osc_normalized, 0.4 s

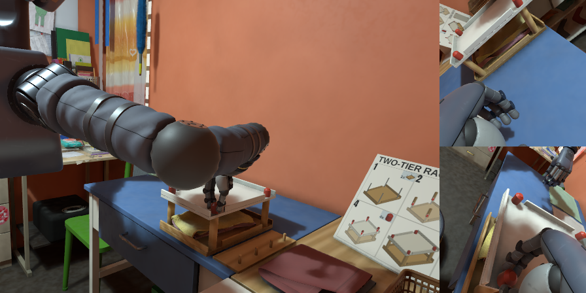R 421 -324 133, -3 1 -100, 21 98 0, 14, tips 14 31 124, 24 60 125, 7 60 125, -10 43 56, -22 41 51. L 555 144 97, 0 0 -100, -1 100 0, 36, tips 15 -22 124, 21 -72 125, 4 -72 125, -12 -73 122, -27 -74 109. Base. Camera -139 -875 432, 70 69 -18, 71 -70 7

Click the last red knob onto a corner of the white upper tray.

[-0.004, -0.003, -0.042, 0.000, 0.000, 0.000, 1.00, 0.016, 0.105, -0.049, -0.013, -0.055, -0.024, -0.004, -0.042, -0.023, 0.000, 0.000, 0.000, 0.000, 0.000, 0.000, 0.000, 0.000, 0.000, 0.000, 0.000, 0.000, 0.27, 0.000, 0.000, 0.000, 0.000, 0.000, 0.000, 0.000, 0.000, 0.000, 0.000, 0.000, 0.000, 0.000, 0.000, 0.000, 0.000, 0.000, 0.000]
